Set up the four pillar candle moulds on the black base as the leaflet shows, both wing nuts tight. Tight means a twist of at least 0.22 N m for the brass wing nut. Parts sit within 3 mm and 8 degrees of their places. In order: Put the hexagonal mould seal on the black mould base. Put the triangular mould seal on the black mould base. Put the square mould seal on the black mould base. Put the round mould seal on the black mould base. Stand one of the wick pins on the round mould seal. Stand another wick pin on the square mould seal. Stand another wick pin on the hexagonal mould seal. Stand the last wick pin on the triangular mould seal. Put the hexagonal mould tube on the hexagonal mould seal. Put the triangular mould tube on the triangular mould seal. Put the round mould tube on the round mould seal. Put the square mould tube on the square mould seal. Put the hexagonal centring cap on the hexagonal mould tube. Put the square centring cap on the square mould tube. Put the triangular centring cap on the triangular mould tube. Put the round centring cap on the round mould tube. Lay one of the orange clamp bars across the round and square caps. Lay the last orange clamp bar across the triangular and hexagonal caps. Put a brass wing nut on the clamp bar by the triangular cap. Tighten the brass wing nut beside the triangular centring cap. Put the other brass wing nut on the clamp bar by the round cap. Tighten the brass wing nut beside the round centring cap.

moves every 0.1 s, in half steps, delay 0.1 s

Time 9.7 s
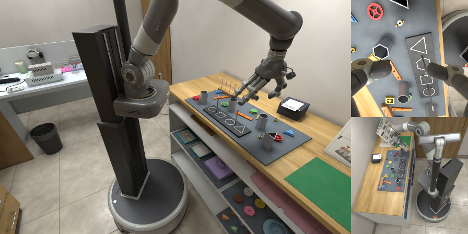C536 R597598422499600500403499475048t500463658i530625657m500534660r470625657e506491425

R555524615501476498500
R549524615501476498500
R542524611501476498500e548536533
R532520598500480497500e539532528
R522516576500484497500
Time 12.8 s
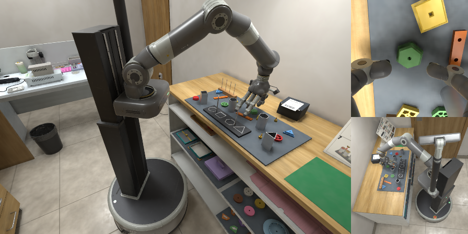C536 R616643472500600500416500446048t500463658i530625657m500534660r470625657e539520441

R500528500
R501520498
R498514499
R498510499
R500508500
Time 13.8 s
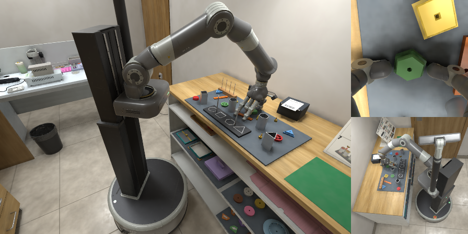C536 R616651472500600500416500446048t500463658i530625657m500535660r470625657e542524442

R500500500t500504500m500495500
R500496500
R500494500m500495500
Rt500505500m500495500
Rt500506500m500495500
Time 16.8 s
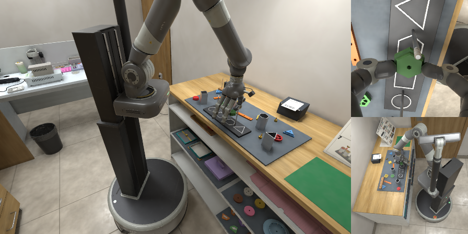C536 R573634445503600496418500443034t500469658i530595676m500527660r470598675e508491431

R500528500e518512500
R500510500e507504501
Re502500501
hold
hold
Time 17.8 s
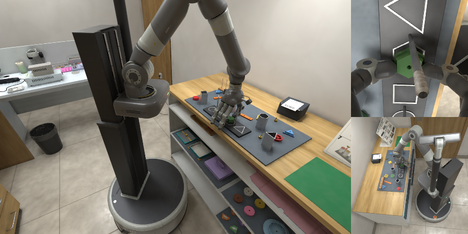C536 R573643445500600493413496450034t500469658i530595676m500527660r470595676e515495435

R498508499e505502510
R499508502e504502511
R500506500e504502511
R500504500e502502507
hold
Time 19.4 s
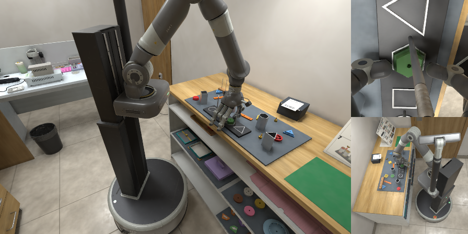C536 R573646444500600493414496450047t500463658i530607670m500534660r470607670e517496440

Ri500512491r500512491
R500498500i500508493r500508494
R500488500r500504496
R500476500i500502498r500502498
R498454499i500503497r500503497
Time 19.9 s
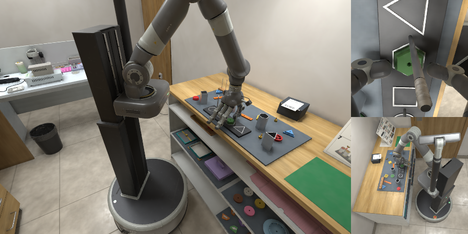C536 R573644444500600493414496450048t500463659i530620661m500535661r470622660e516495440

R500434500i500503497r500503497
R503416500500498500500i500505496r500505496
R506406500500494500500i500503497
R518414494502482501500r500503497
R534432487502466501500i500505496
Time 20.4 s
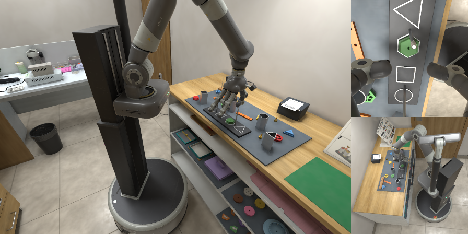C536 R574623444501600493416497446048t500463659i530620661m500535661r470625657e503487440

R556458480502446501500i500505496
R572478477503430503500
R580492473502420504500i500503497
R585498470502416501500
R587500471502416501500
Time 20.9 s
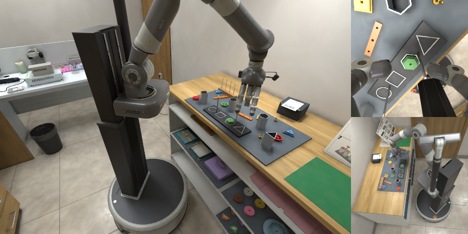C536 R592614438502600496463497407048t500463659i530624658m500535661r470625657e506490434

R585500470502416501500e556548453
R584504472502416501500e555552450
R583506470502416501500e557560451
R584516472502418501500e560568459
R583532473502420501500e563580469
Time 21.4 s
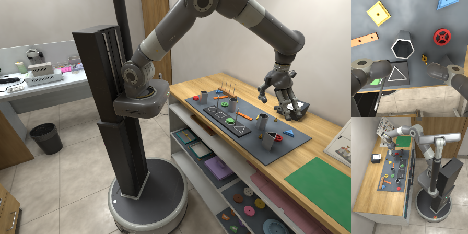C536 R615615430502600499542498409048t500463659i530625657m500535661r470625657e523504422

R581554472500420500500e568590479
R581578472499420502500e568606487
R573588475497428500500e565610495
R557584482498444499500
R537566490498462499500
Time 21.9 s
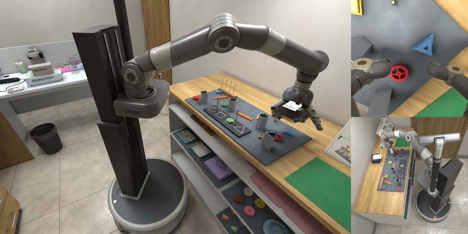C536 R637633423499600500592501460048t500463659i530625657m500535661r470625657e542531417

R521542494500480497500
R508524499500492497500
R503508500
hold
hold
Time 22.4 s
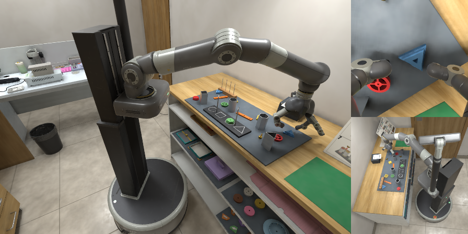C536 R641642422500600500596500474048t500463659i530625657m500535661r470625657e547543418

hold
R500504494
R501510490
R499514492500502500500
R500516497
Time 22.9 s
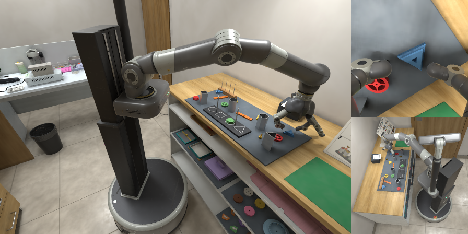C536 R641643421500600500596500473048t500463659i530625657m500535661r470625657e547544417

R500518500
R500522500
R500520500
R500514500
hold
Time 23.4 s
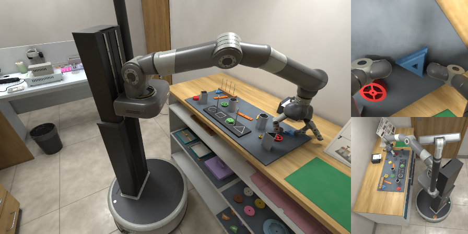C536 R641648421500600500596500473048t500463659i530625657m500535661r470625657e548546417

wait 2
R500502500t500505499m500495499
R500506500
Rm500495500
R500500500t500505500m500495500
Rt500506500m500495500
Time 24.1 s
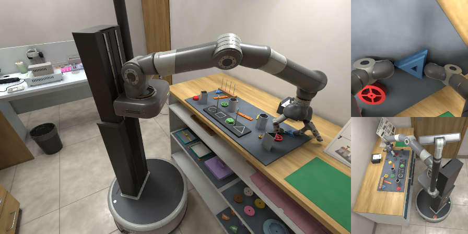C536 R641650421500600500596500473040t500467658i530625657m500530660r470625657e548547417

Rt500501499m500499499
R498500499t500503498i500496504m500495498r500496503
Ri500493506r500493506
R500498500i500493506r500493506
R500490500t500504499i500495504m500494499r500493505
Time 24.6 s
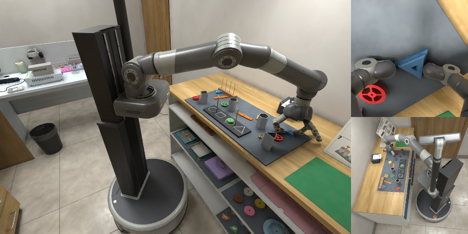C536 R641649420500600500596500473037t500469658i530622660m500529660r470621660e548547417

R499480502i500493505m500493498r500492506
R490460502500510500500t500505498i500493505m500492497r500492505
R482440503500520500500t500506498i500492505m500491497r500492505
R468424504500534500500i500492505m500490496r500492505
R455418507500550500500t500507498i500492505m500489496r500492504e460416495
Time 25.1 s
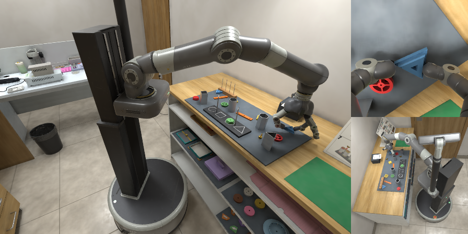C536 R639641421500600499594499465036t500469658i530611667m500529660r470609668e545539417

R444424508499566502500t500507497i500492505r500492504e454414498
R436440511499574502500i500492504r500493504e454420505
R433464511500578503500
R431482510500580503500i500495502r500495503
R433492508500580503500i500496502
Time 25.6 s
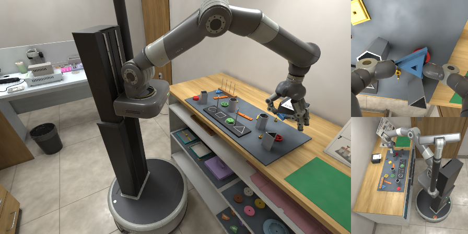C536 R623623423500600498555499417036t500469658i530599674m500528660r470598674e532516417

R430498512500580503500
R430500512500580503500
R431502510502580504500
R433508508502580504500e467464514
R433518508500578503500e468470513
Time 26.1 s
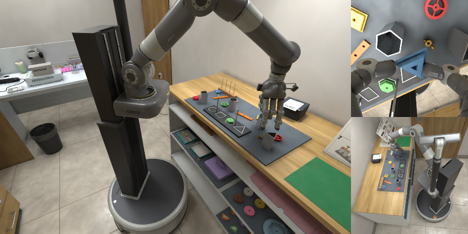C536 R604623426497600500480499402036t500469658i530595676m500528660r470595676e521502423

R434538510500576503500
R437554510502572501500
R450562507502560501500
R459560505502546501500
R475544502502528501500
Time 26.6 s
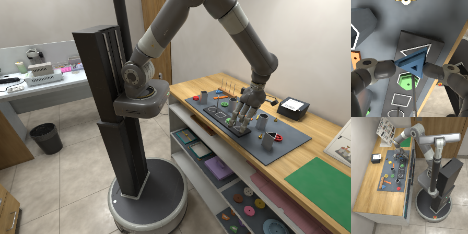C536 R587634428497600503422500438036t500469658i530595676m500528660r470595676e517498426

R487526502500514500500
R496512502
hold
R498500499500500500500
hold
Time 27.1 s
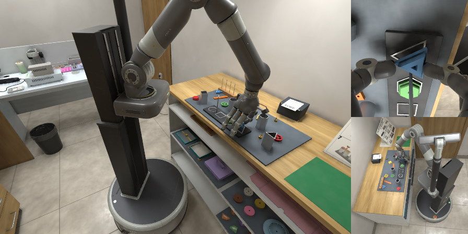C536 R583641429497600504414500450036t500469658i530595676m500528660r470595676e518499427

hold
hold
R503502503499500504500
R506506505498500506500
R505510504
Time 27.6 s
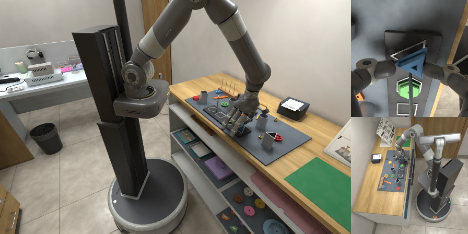C536 R583642429495600503413498450036t500469658i530595676m500528660r470595676e519500427

R502514501499500502500
R498512499
R500510500
R500508500
R500506500
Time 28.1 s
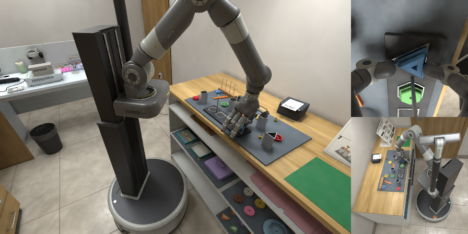C536 R584645429494600503413496450036t500469658i530595676m500528660r470595676e522502428

R500504500
hold
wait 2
R500500500t500504499m500494498
R500502500t500499500m500499500
R500500500t500498500m500502500
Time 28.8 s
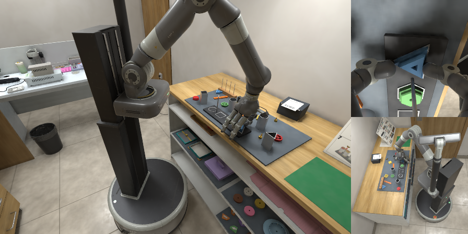C536 R584646429494600503413496450036t500469658i530595676m500528660r470595676e522502428

Rt500497500m500503500
R500498500t500496500m500505500
R500498500t500495500i500514492m500505500r500514492
R500498500i500519489r500519489
Rt500498500i500520488r500523486
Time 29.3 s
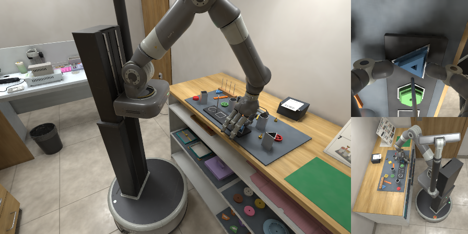C536 R584645429494600503413496450044t500465658i530598675m500533661r470598675e522502428

Ri500516489r500516489
Ri500511492r500510492
R502498501500498500500
R505488504500490500500i500503497r500503497
R514474509500480500500i500502498
